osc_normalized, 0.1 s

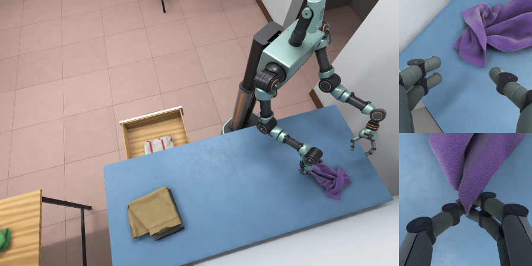R 531 -265 877, 13 1 -99, 79 -61 9, 0, tips 0 -5 146, 12 8 146, -12 6 147. L 701 15 994, 34 -58 -74, -94 -21 -27, 60, tips 0 39 146, 12 -38 147, -12 -38 146. Base. Camera 340 -955 2301, -30 27 -91, 72 70 -4

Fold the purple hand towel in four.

[-0.047, -0.066, 0.001, -0.013, 0.015, 0.000, 1.00, 0.000, 0.000, 0.000, 0.000, 0.000, 0.000, 0.000, 0.000, 0.000, 0.000, 0.000, 0.000, 0.000, 0.000, 0.000, 0.05, 0.000, 0.000, 0.000, 0.000, 0.000, 0.000, 0.000, 0.000, 0.000, 0.000, 0.000, 0.000]
